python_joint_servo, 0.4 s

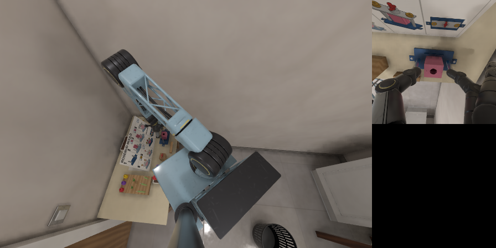R joints -15 66 -6 113 4 7 46, 563 54 118, -7 -11 -99, 79 -61 1, 61, tips 0 -43 176, 30 121 160, 0 41 178, -30 121 160. Torso joints 847. Base. Camera -5 165 1181, 41 -29 -86, -58 -82 0
arm.servo_j([-0.256, 1.153, -0.107, 1.967, 0.063, 0.114, 0.808])
arm.gripper.move(0.061)
arm.move_thumb(0.000, -0.043, 0.176)
arm.move_index(0.030, 0.121, 0.160)
arm.move_middle(0.000, 0.041, 0.178)
arm.move_ring(-0.030, 0.121, 0.160)
torso.move(0.847)
base.move(0.000, 0.000, 0.000)

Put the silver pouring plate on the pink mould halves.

arm.servo_j([-0.236, 1.122, -0.095, 1.971, 0.030, 0.138, 0.767])
arm.gripper.move(0.062)
arm.move_thumb(0.000, -0.044, 0.176)
arm.move_index(0.030, 0.124, 0.158)
arm.move_ring(-0.030, 0.125, 0.156)
